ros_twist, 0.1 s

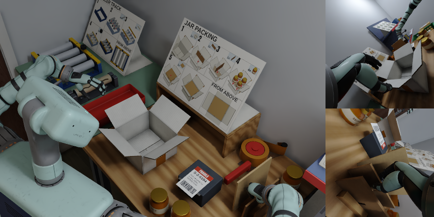R 495 -393 85, 34 -5 -94, 27 96 4, 3, tips 12 31 104, 18 46 106, 3 47 105. L 456 271 243, 20 -46 -86, -37 78 -50, 56, tips 13 -5 104, 18 -73 105, 4 -74 105. Base. Camera -212 -504 1084, 60 42 -68, 57 -82 0

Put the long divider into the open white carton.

right_twist: {linear: {x: 0.000, y: 0.000, z: 0.000}, angular: {x: 0.00, y: 0.00, z: 0.00}}
right_gripper: {position: 0.000}
right_thumb: {thumb_x: -0.004, thumb_y: 0.012, thumb_z: -0.003}
right_index: {index_x: -0.003, index_y: -0.010, index_z: -0.004}
right_middle: {middle_x: 0.000, middle_y: -0.012, middle_z: -0.003}
left_twist: {linear: {x: 0.000, y: 0.000, z: 0.000}, angular: {x: 0.00, y: 0.00, z: 0.00}}
left_gripper: {position: 0.056}
left_thumb: {thumb_x: 0.000, thumb_y: 0.000, thumb_z: 0.000}
left_index: {index_x: 0.000, index_y: 0.000, index_z: 0.000}
left_middle: {middle_x: 0.000, middle_y: 0.000, middle_z: 0.000}
cmd_vel: {linear: {x: 0.000, y: 0.000}, angular: {z: 0.00}}
